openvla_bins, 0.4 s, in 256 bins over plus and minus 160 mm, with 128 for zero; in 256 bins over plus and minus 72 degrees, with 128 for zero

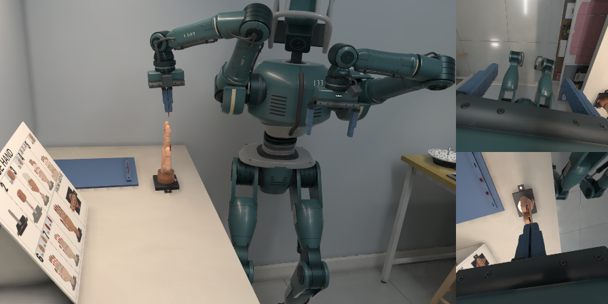R -193 -143 1276, 2 93 37, 97 -12 23, 1. L 286 -59 1109, -7 94 34, -100 -5 -8, 110. Base. Camera 586, 7 -94 -34

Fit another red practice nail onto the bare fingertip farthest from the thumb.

128 132 130 128 128 128 0 128 128 128 128 128 128 255 128 128 128
